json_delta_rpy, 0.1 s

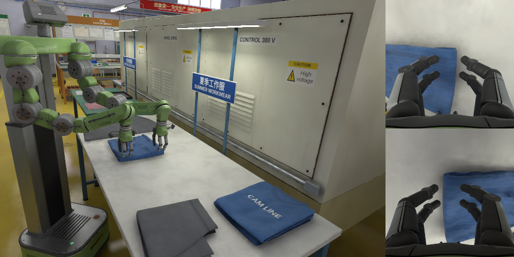R 456 19 61, -12 12 -99, -70 70 17, 42, tips 18 -29 147, 18 29 147, -18 29 147, -18 -28 147. L 608 164 63, -12 12 -99, 70 -70 -17, 42, tips 18 29 147, 18 -29 146, -18 -29 146, -18 29 146. Base. Camera 1103 -1133 667, -21 92 -33, 97 24 5

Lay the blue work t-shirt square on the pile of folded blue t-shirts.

{"right": {"position": {"x": 0.3, "y": 0.0, "z": -0.2}}, "left": {"position": {"x": 1.0, "y": 0.5, "z": -1.0}}}
